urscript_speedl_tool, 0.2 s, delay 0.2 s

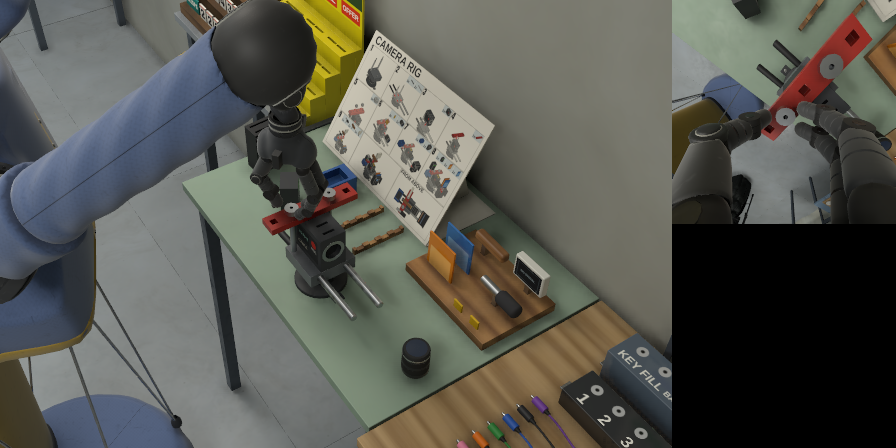R -97 1131 1214, 0 100 -1, 93 0 -37, 31, tips 0 -28 176, 15 26 178, -15 26 178. Base. Camera 1342, -1 70 71, 100 1 0

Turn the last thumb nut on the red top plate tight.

speedl(in_tool([-0.001, 0.001, 0.000, -0.01, 0.00, -0.70]), a=5)
rq_move(202)
set_thumb([0.000, 0.000, 0.000])
set_index([0.000, 0.000, 0.000])
set_middle([0.000, 0.000, 0.000])
set_base([0.000, 0.000, 0.00])
